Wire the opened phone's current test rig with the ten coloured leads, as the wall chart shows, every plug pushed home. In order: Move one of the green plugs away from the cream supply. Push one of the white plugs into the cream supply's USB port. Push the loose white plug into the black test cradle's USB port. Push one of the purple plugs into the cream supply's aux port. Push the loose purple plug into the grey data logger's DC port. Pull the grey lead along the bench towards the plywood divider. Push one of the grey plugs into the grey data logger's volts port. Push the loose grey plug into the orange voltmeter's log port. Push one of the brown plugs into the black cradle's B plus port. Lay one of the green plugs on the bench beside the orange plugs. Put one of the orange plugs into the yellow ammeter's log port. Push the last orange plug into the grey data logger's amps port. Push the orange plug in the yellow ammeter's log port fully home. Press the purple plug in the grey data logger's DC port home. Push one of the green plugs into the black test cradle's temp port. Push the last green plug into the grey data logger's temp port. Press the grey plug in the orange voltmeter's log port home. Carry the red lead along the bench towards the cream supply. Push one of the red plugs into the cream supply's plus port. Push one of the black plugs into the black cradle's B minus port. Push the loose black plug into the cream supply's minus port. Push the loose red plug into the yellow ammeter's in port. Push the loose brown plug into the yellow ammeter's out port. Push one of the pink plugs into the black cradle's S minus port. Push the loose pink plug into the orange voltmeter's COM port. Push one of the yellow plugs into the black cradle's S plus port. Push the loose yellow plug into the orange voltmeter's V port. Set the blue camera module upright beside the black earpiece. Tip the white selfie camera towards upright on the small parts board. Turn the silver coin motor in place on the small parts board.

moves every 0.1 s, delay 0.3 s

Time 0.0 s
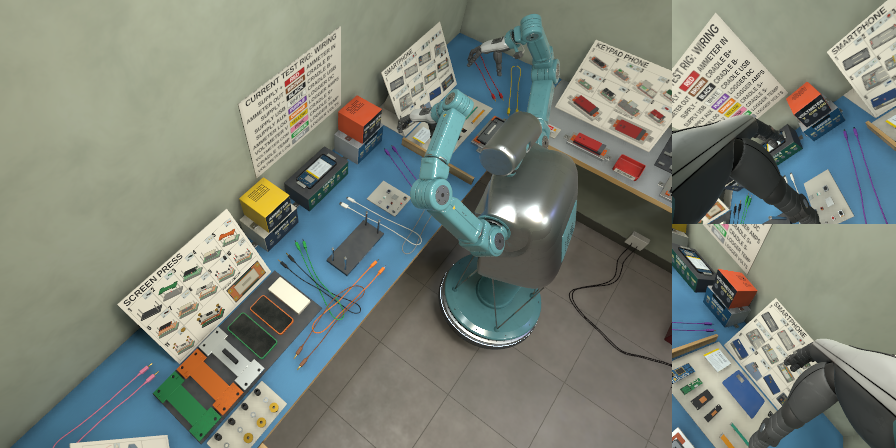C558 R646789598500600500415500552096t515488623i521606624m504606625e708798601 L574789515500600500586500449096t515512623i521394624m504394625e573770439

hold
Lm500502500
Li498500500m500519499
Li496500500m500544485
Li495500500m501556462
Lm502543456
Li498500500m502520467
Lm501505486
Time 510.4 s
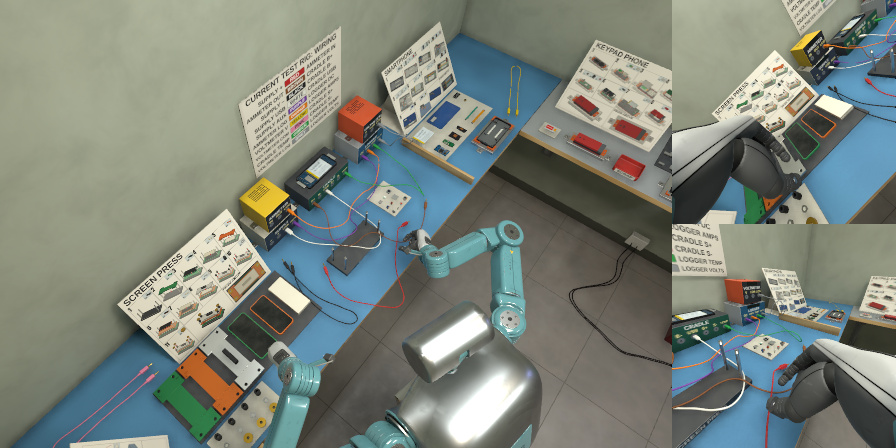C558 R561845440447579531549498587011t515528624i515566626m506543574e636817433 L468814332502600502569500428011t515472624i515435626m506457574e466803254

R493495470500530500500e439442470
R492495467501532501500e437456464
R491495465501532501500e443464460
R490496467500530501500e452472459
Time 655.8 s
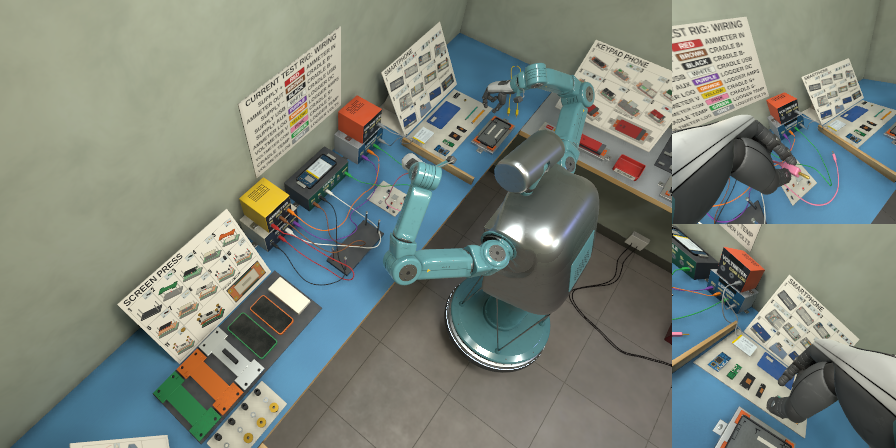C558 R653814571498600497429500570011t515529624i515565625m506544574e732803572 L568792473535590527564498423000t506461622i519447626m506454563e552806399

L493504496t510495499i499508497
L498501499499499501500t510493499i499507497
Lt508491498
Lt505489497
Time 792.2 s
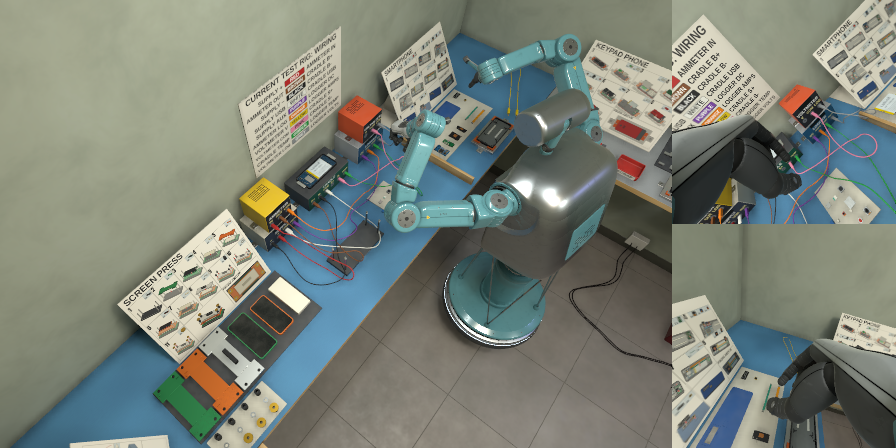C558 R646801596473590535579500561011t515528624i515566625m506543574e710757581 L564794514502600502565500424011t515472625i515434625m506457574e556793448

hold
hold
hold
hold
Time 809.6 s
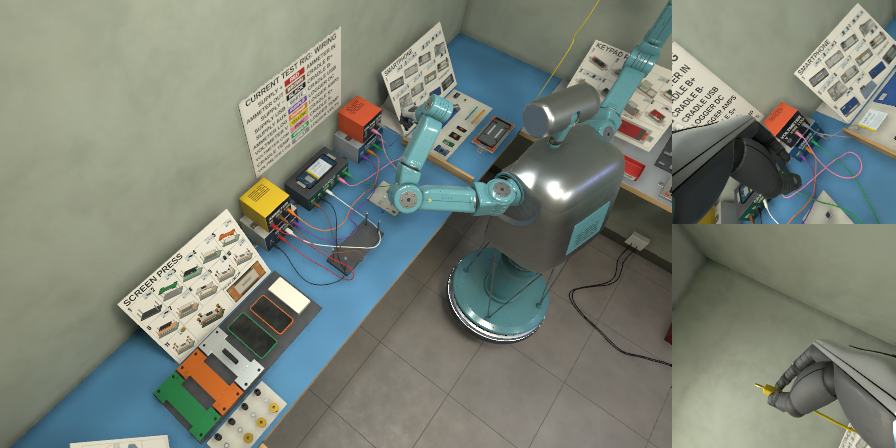C558 R718680587408466483482500598001t517535625i516556625m506545563e775769578 L569793523502600502561500421011t515472625i515434625m506457574e558793454

hold
hold
B500504502
B499511505
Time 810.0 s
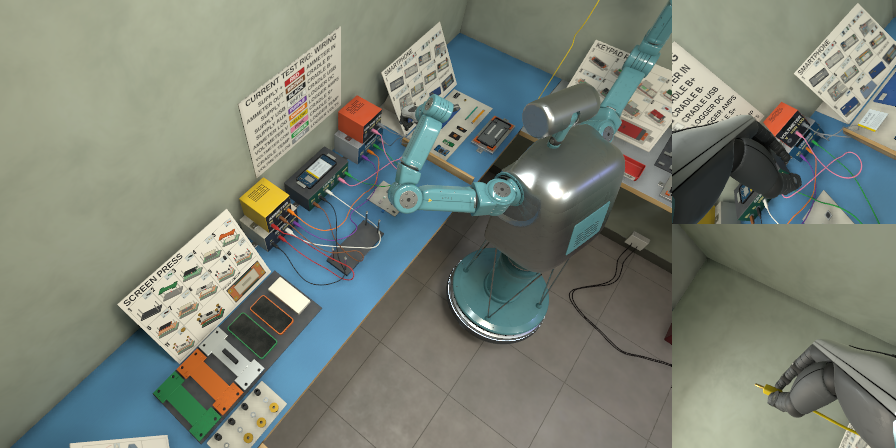C558 R718680587407466483482500598001t517535625i516556625m506545563e775769578 L569793523502600502561500421011t515472625i515434625m506457574e558793454

B499521509
B498530513
B497538517
B496546520
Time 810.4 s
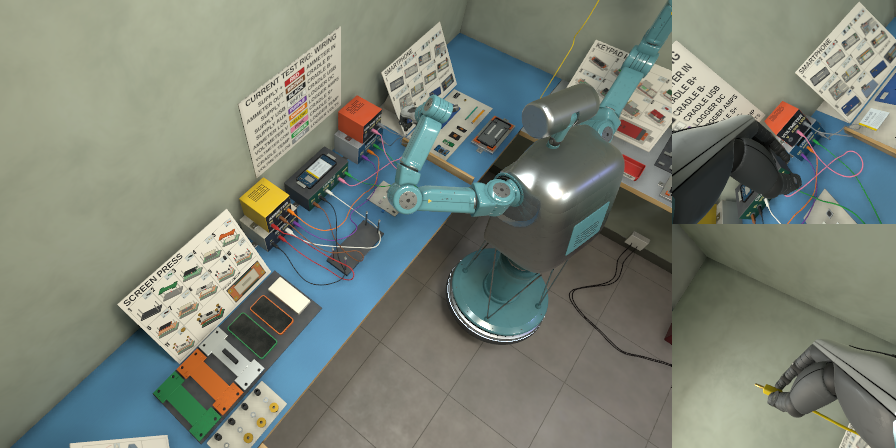C558 R715680585408466482481500598001t517535625i516556625m506545563e769769577 L567793520502600502562500421011t515472625i515434625m506457574e554793449

B496552523
B496558525
R499499499499500500500 B495562527
B495566529
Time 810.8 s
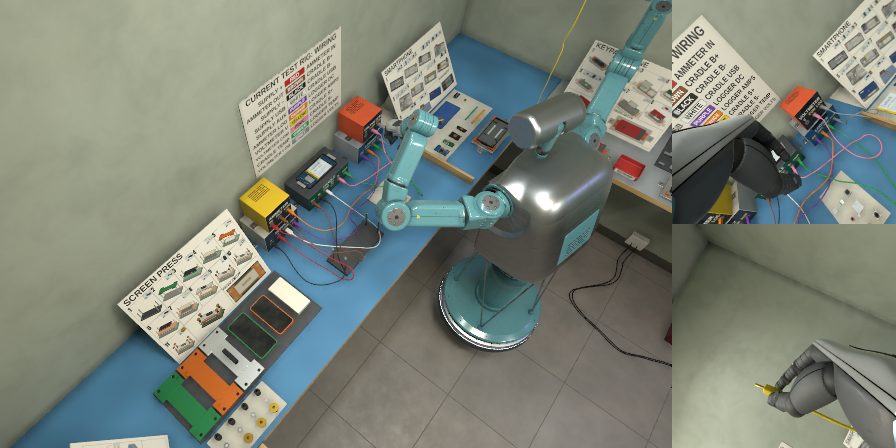C558 R695680575409466477476500597001t517535625i516556625m506545563e748769569 L550793502502600502566500425011t515472625i515434625m506457574e540793429

B494568530
B494569530
B494568530
B495566529
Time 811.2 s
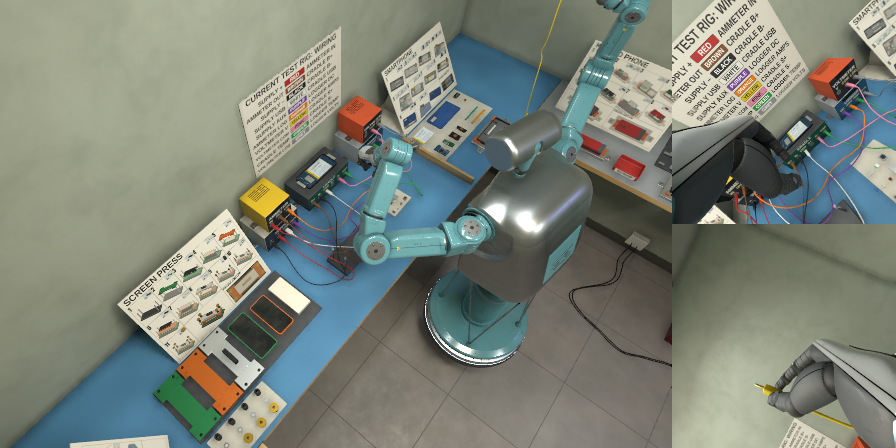C558 R664680556411466470467500595001t517535625i516556625m506545563e716769554 L526793471502600502572500431011t515472625i515434625m506457574e522793397

B495563528
B495559526
Rt500508497i501493498 B496554524
B497548521
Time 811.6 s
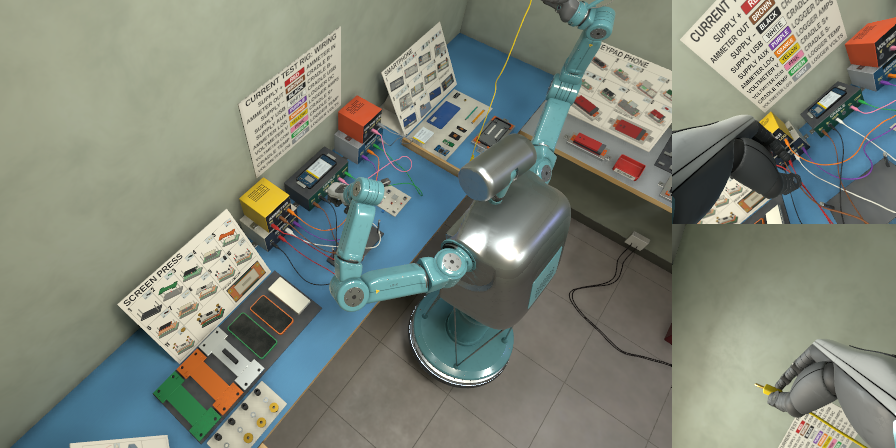C558 R633680534414466462459500591001t517535625i516556625m506545563e686769537 L503794437502600503578500438011t515472625i515434625m506457574e507793363

B497541518
R501501502 B497533515
B498524511
B499514506
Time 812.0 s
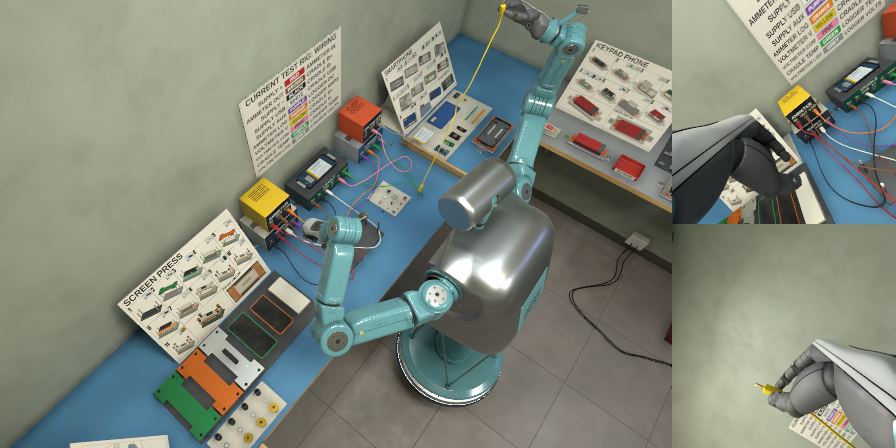C558 R610680515417466456453500588001t516535624i516557626m506545563e664769523 L487794409502600503582500443011t515472625i515434625m506457574e497793337

B500505502
hold
hold
hold
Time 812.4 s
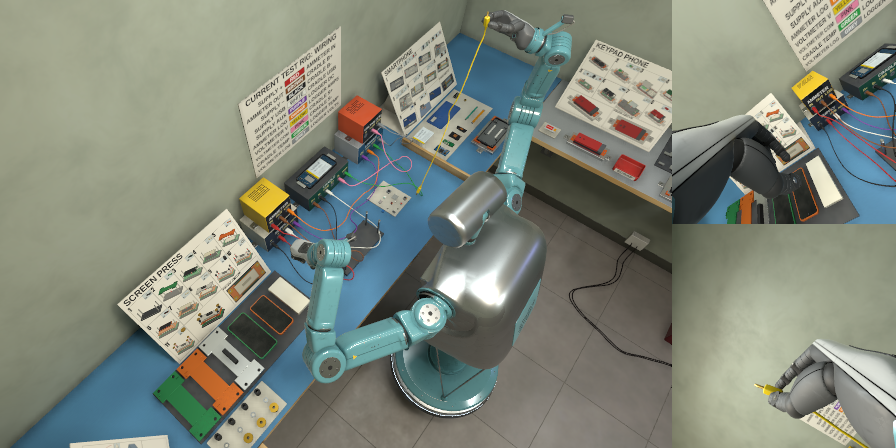C558 R602680506418466454450500587001t516535624i516557626m506545563e658769518 L482794397502600503584500446011t515472625i515434625m506457574e494793328

hold
hold
hold
Rt500507498i501491497
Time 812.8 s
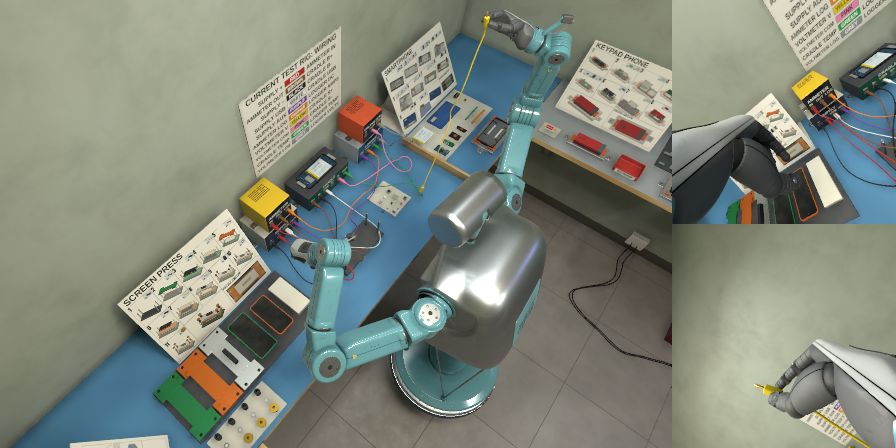C558 R602680507418466454450500587000t516535624i516557626m506545563e658769518 L482793398502600503584500446011t515472625i515434625m506457574e494793329

hold
hold
hold
hold
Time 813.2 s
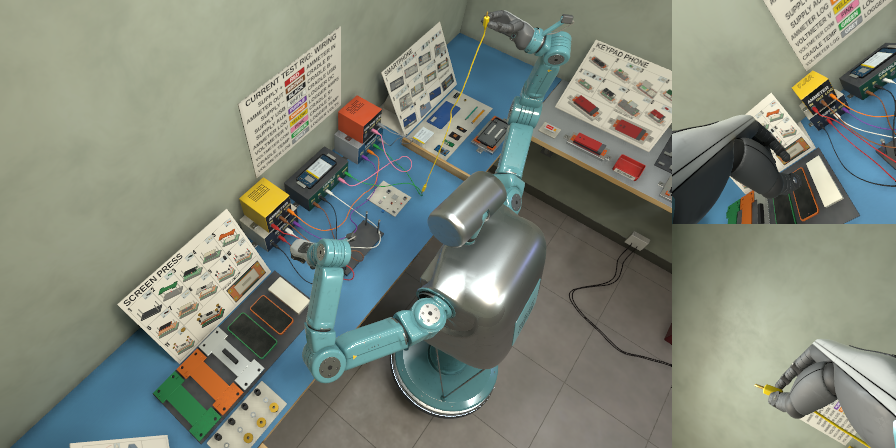C558 R602680507418466454450500587000t516535624i516557626m506545563e658769518 L482793398502600503584500446011t515472625i515434625m506457574e494793329

hold
hold
hold
hold
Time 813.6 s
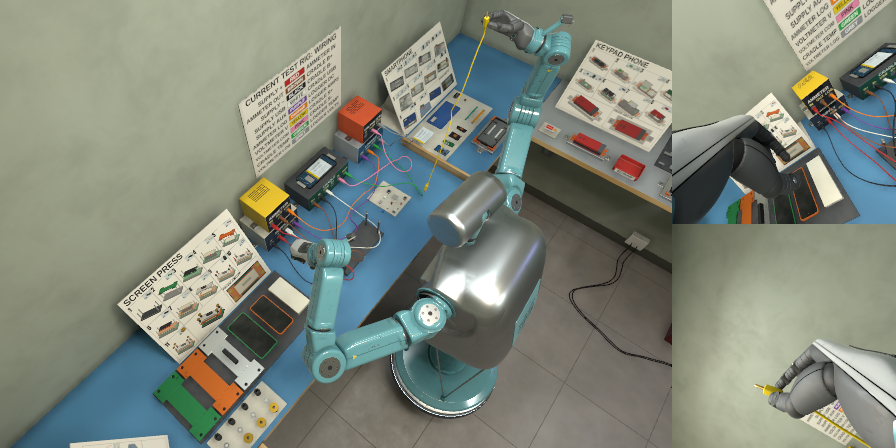C558 R602680507418466454450500587001t516535624i516557626m506545563e658769518 L482793398502600503584500446011t515472625i515434625m506457574e494793329

hold
hold
hold
hold
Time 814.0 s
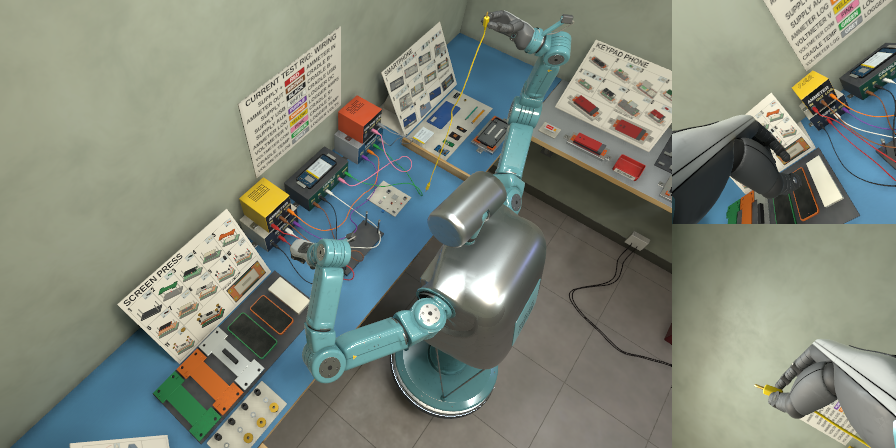C558 R602680507418466454450500587001t516535624i516557626m506545563e658769518 L482793398502600503584500446011t515472625i515434625m506457574e494793329

hold
hold
hold
hold
